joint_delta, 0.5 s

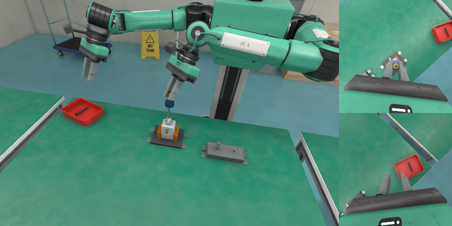R joints 70 72 -53 102 -113 94 51, 607 -518 209, 37 -19 -91, -45 -89 1, 30. L joints 94 -2 -85 84 71 -78 -134, 600 -205 201, 39 -27 -88, -64 -76 -5, 16. Torso joints 562. Camera 1136 -44 580, -74 -22 -63, -32 95 4

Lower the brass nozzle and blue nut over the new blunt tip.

R509502487501502495502500 L492498478504485513510494
